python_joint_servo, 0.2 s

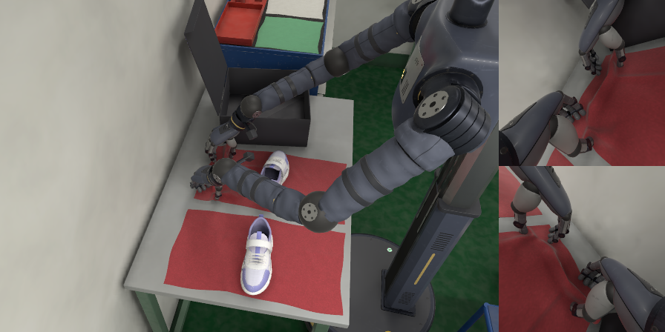R joints 40 16 -61 60 31 -39 21, 619 -69 15, 1 1 -100, 91 41 1, 42, tips 14 17 124, 21 76 126, 4 72 125, -13 71 121, -27 74 109. L joints 37 16 -52 59 44 -40 -8, 613 83 15, 1 -1 -100, -81 59 -1, 41, tips 14 -16 124, 21 -72 126, 4 -72 125, -13 -71 122, -28 -90 109. Torso joints 841. Base. Camera 302 880 1055, 15 -66 -74, -97 -23 0
right.servo_j([0.704, 0.273, -1.066, 1.041, 0.533, -0.682, 0.368])
right.gripper.move(0.042)
right.move_thumb(0.014, 0.017, 0.124)
right.move_index(0.021, 0.076, 0.126)
right.move_middle(0.004, 0.072, 0.125)
right.move_ring(-0.013, 0.071, 0.121)
right.move_little(-0.027, 0.074, 0.109)
left.servo_j([0.649, 0.278, -0.899, 1.025, 0.763, -0.694, -0.138])
left.gripper.move(0.041)
left.move_thumb(0.014, -0.016, 0.124)
left.move_index(0.021, -0.072, 0.126)
left.move_middle(0.004, -0.072, 0.125)
left.move_ring(-0.013, -0.071, 0.122)
left.move_little(-0.028, -0.090, 0.109)
torso.move(0.841)
base.move(0.000, 0.000, 0.000)

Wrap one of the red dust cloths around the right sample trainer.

right.servo_j([0.694, 0.277, -1.065, 1.051, 0.515, -0.673, 0.379])
right.gripper.move(0.033)
right.move_thumb(0.015, 0.021, 0.124)
right.move_index(0.021, 0.070, 0.126)
right.move_middle(0.004, 0.067, 0.125)
right.move_ring(-0.013, 0.066, 0.121)
right.move_little(-0.027, 0.068, 0.109)
left.servo_j([0.642, 0.277, -0.900, 1.027, 0.757, -0.687, -0.133])
left.gripper.move(0.032)
left.move_thumb(0.015, -0.020, 0.124)
left.move_index(0.021, -0.066, 0.126)
left.move_middle(0.004, -0.067, 0.125)
left.move_ring(-0.013, -0.066, 0.122)
